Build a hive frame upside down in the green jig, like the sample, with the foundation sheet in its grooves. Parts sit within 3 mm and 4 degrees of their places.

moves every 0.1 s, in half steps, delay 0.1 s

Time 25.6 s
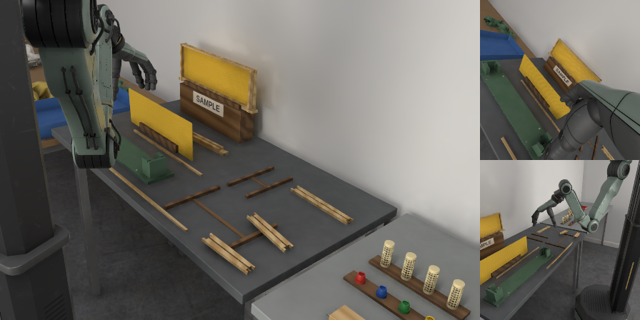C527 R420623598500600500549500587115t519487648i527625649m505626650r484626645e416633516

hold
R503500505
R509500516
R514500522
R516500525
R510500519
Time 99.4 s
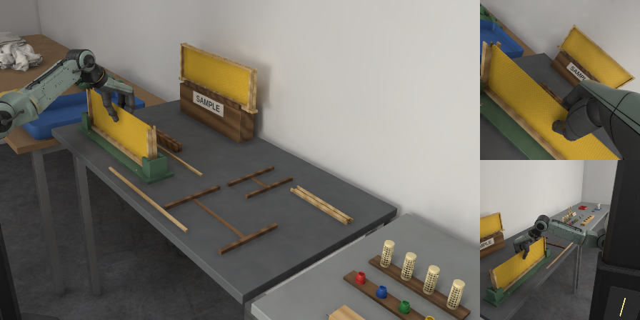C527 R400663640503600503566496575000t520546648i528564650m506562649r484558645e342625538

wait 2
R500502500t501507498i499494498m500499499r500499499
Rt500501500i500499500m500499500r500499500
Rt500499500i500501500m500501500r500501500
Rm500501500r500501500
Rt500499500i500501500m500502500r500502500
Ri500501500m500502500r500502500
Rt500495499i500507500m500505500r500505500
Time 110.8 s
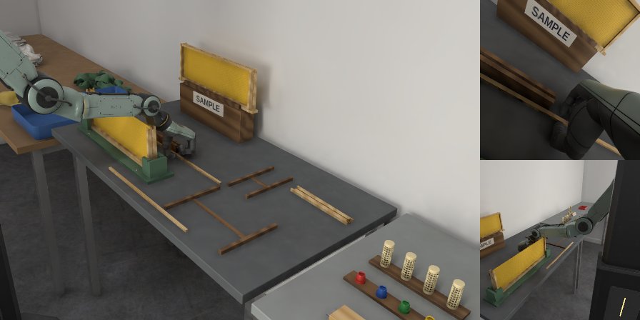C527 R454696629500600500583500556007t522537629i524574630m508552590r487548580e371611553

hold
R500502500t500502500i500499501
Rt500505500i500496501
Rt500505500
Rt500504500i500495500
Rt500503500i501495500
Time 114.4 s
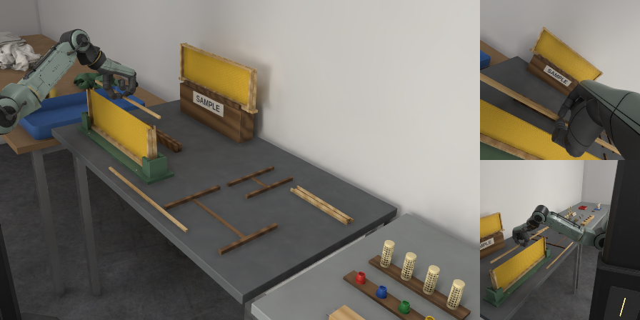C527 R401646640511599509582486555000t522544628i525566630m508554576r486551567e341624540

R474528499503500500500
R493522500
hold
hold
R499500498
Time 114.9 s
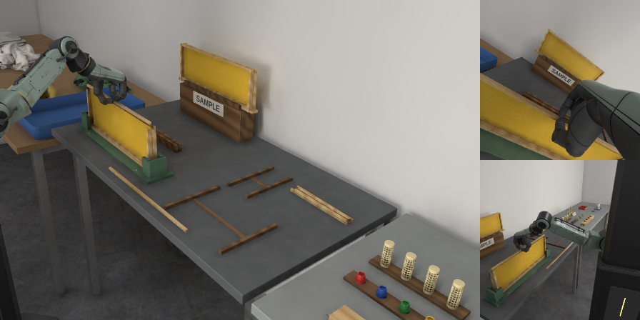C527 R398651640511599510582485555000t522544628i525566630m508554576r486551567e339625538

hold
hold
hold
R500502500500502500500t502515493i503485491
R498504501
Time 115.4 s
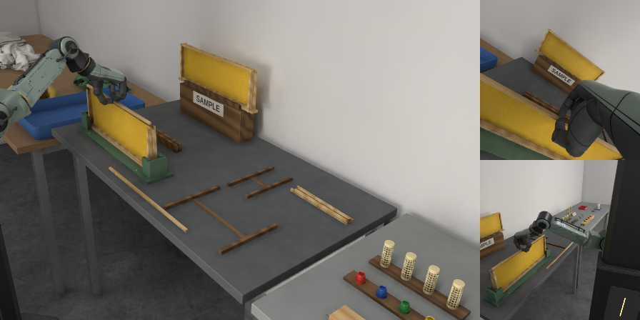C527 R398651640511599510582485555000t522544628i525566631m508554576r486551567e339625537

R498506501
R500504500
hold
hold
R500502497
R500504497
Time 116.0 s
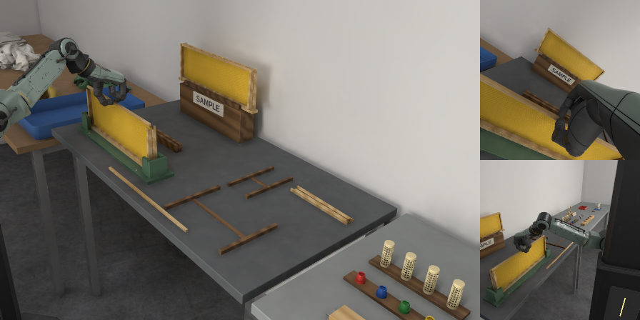C527 R398652640511599510583485555000t522544629i525566631m508554576r486551567e339625537

R499506498
R499506498
R500506500
R500506500
hold
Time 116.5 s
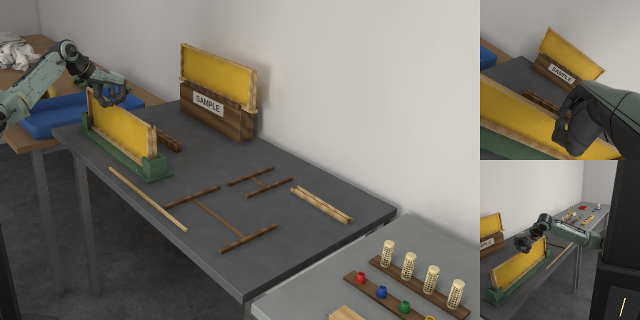C527 R397654640511599510583485554000t522544629i525566631m508554576r486551567e339625537

hold
R500502500t501507496i501492495
Rt501500500i500499500
Rt500499500i500501500
R500498500
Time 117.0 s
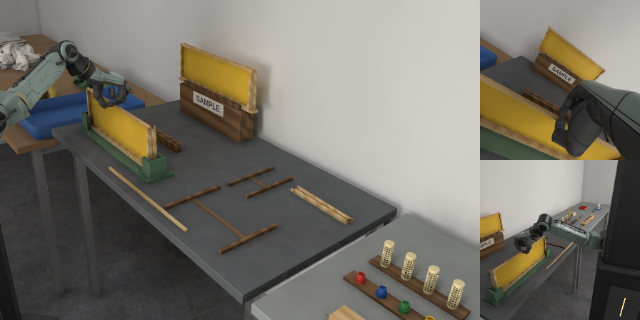C527 R397654640511599511583485555000t522544629i525566631m508554576r486551567e339625537

R502484499t500499500i500502500
R502466493t500499500
R506466465500498500500t500495500i500505500m500500501r500500501
R510476434t500494500i499507500m500499506r500498505
R515492411t500496500m500500507r501499506
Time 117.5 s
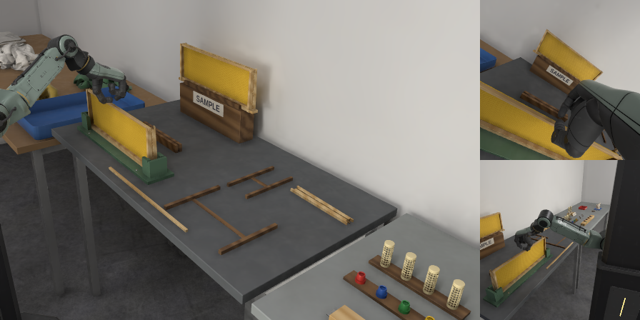C527 R398648635511599511582485555003t522540629i525570631m508554576r486551568e338626532

R519502400500498503500m500500507r501499506
R521514399m500500507r500499507
R523522402m500499506r500499506
R526528405496500501500m500499505r500499504
R527534407
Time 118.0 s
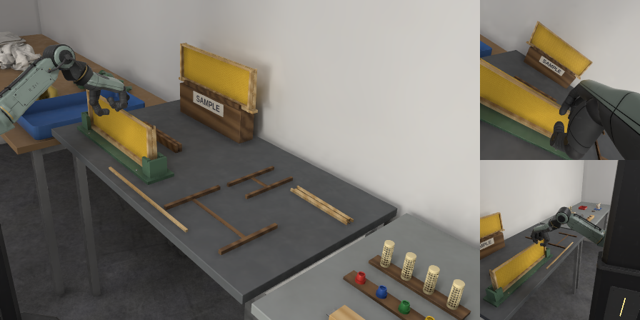C527 R404650607509599511582487556007t522537629i524575631m508552588r486549578e329628513

R530538411496500501500r500500501
R534542413495502504500r500500501
R540548417495502504500
R545552420494502502500
R551552428494502502500
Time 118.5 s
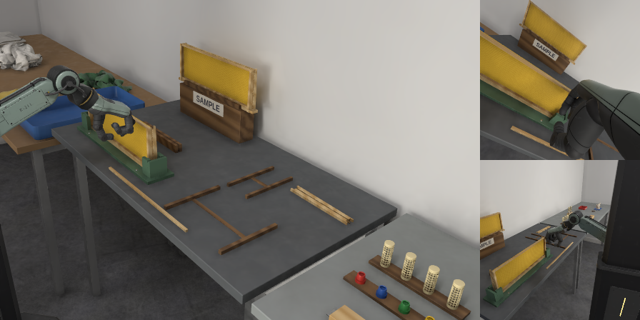C527 R414662583506600507582491556007t522537629i524575631m508552589r487549580e321627508

R556554435494502502500
R561558441494502502500
R564560446495500504500
R561562451494500505500
R554562459494500505500
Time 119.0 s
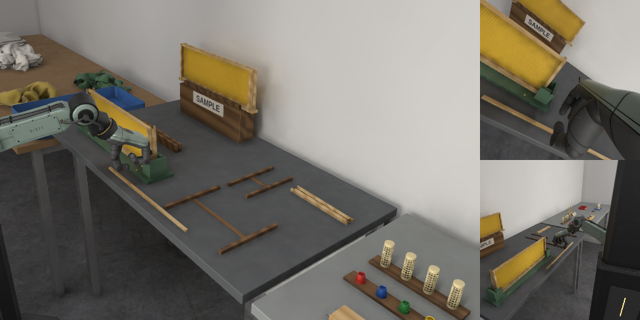C527 R430678565502600503583497556007t522537629i524575631m508552589r487549580e327628514

R533554475
R516542488
R503524498
hold
hold
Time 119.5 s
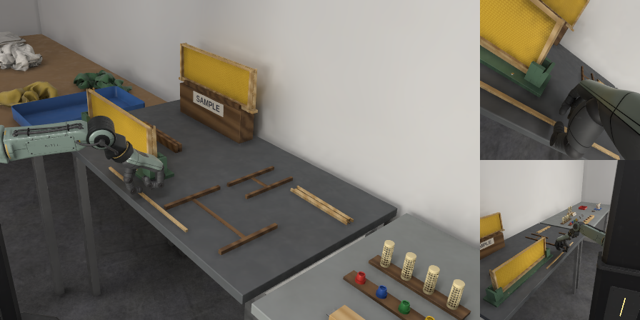C527 R436690560500600501583499556007t522538629i524575631m508552589r487549580e331628515

hold
R500508500498500501500
R498518501
R498522501
R500522500
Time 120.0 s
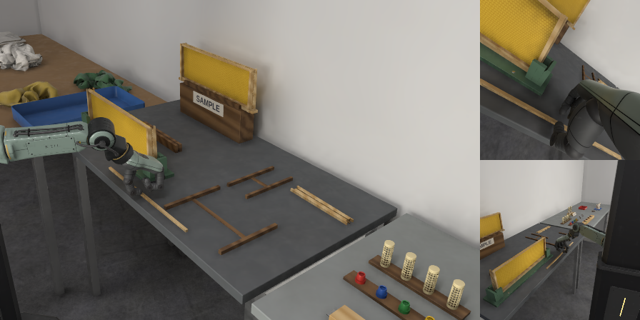C527 R436692560500600500583500556007t522538629i524575631m508552589r487549580e332628515

R500518500
R500510500
R500504500
hold
hold
Rt500503500i500497500
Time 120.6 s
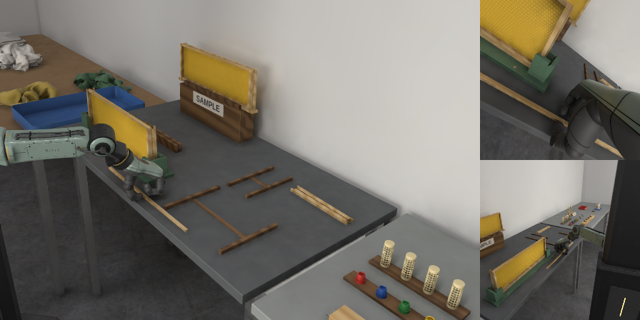C527 R436696561500600500583500556007t522538629i524575631m508552589r487549580e332628515

Rt500505500i500495500
hold
Rt500503500i501495500
Rt500503500i501495500
Ri501495500
Rt500504499i500498500
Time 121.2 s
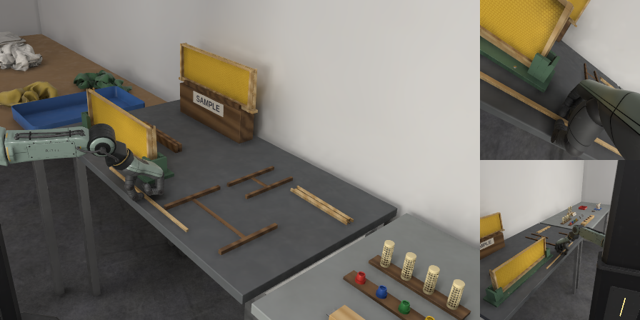C527 R436696560500600500583500556000t522543629i525568631m508552589r487549580e332628515

Rt501504497i501496498m500500499r500500499
Rt501510494i501491494m500500496r500500496
Rt502514491i503486491
R500492500t502514492m500500496r500500496
R500476500t502515492i503485491m500500496r500500497
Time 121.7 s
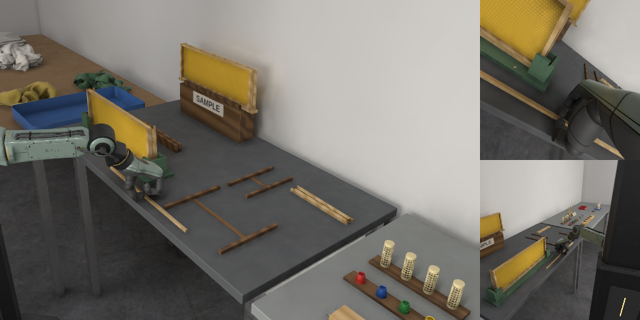C527 R436696560500600500583500556000t522544628i525567630m508552586r487549576e332628515

R500464500m500500496r500500497
R500460500m500500496r500500497
R500468500m500500496r500501497
hold
R500498500m500500497r500501497
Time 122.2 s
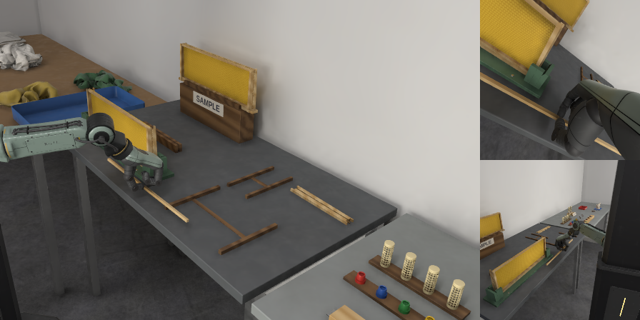C527 R436687561500600500583500556000t523545628i526566630m508552580r487549572e331628515

hold
Rm500501498r500501497
R492492506
R478480517
R463466531502500499500m500501499r500501499
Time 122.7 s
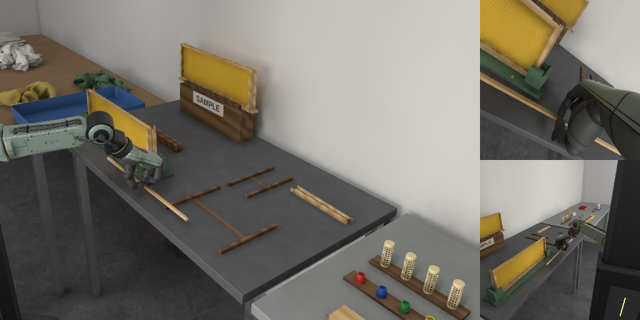C527 R435686562500600500583500556000t523545628i526566630m508553577r486551568e330628515

R448452544503500498500
R440442553
R436440559502498499500
R440440563503498498500
R445440567
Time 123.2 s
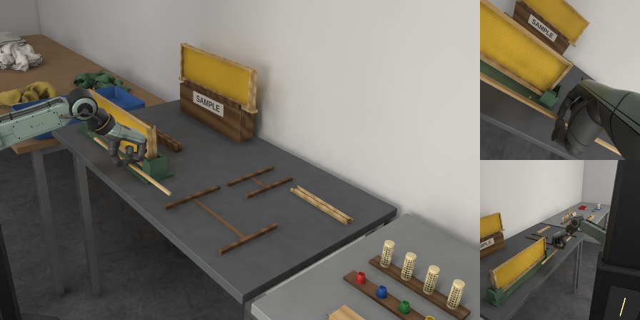C527 R420671575503600501582497557000t523545628i526566630m508554576r486552567e323628510

R453440574503498500500
R459442579503498500500
R466444584502500499500
R470448589
R476452594
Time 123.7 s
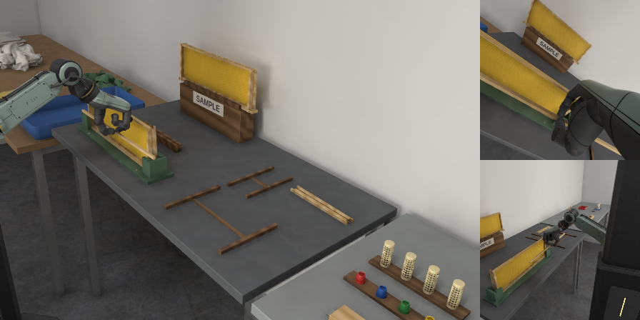C527 R408655597505600503582494557000t523545628i526566631m508554576r486552567e331628515

R481458597503500500500
R485466599
R488474603500502500500
R492486602
R494500598498502501500
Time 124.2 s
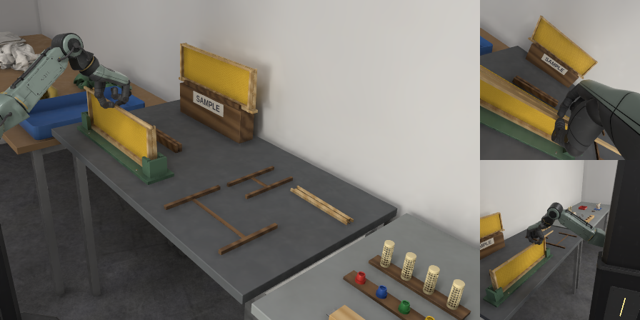C527 R403645625505600503583494556000t523545628i526566631m508554576r486552567e341625536

R495514576
R497526542501500502500
R499526516
hold
R500504497
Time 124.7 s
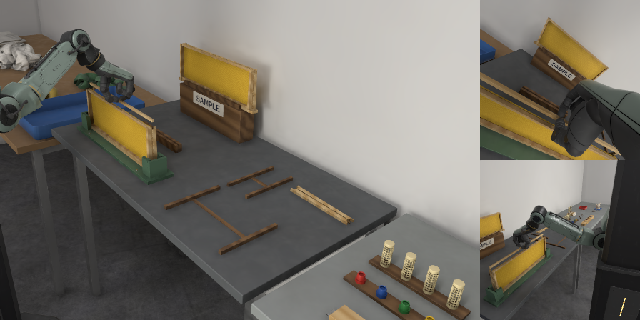C527 R402650639504600502583496555000t523545628i526566631m508554576r486552567e344623544

Rt502514493i502485490
hold
hold
hold
R499502498
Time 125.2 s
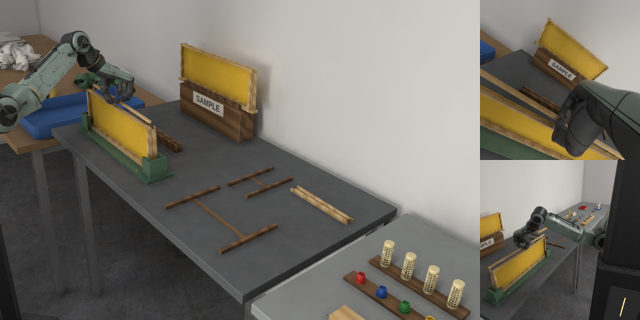C527 R402650639504600502583495555000t522544628i525566631m508554576r486552567e344623543

R500504500500498500500
R500506500
R500506500
R500504500
R500502500
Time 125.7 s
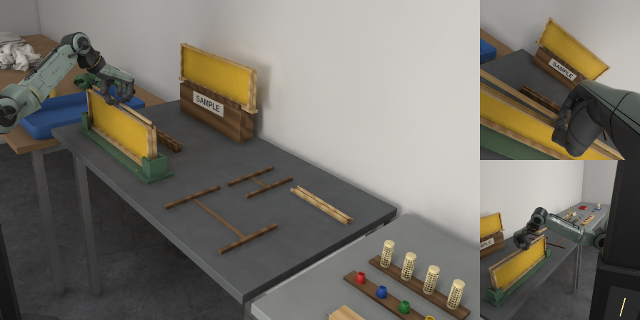C527 R402652639504600502583495556000t522544628i525566631m508554576r486552567e343623543

hold
hold
R500496500
R500494500
R500494500
R499494498
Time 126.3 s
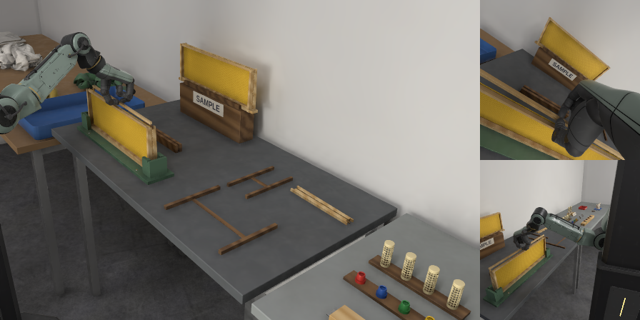C527 R402651639504600502583495556000t522544628i525566631m508554576r486552567e344623543

R499494498
hold
R500498500
hold
hold
hold
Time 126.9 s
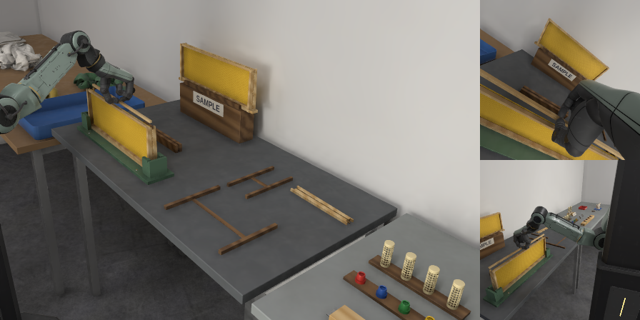C527 R402650639504600502583495556000t522544628i525566631m508554576r486552567e344623543

R500502500503496500500
R500504500504492502500
R502506499
R500506500
R500504500
